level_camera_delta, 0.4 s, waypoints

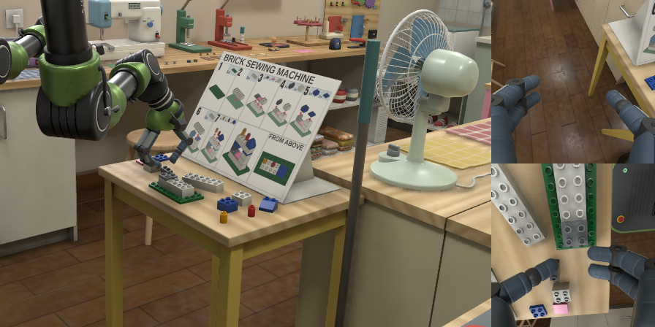R -158 495 1442, -1 100 1, -77 0 -64, 32, tips 0 -25 129, 12 24 131, -12 24 131. L -334 418 1768, 66 66 37, 39 13 -91, 83, tips 0 51 145, 12 -49 147, -12 -49 147. Base. Camera 1323, 2 32 95, 100 -6 0

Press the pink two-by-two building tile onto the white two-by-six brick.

R452507602497502501500t500500500i500499500m500499500 L500500500500500500501t500500500i500500500m500500500 B500500500
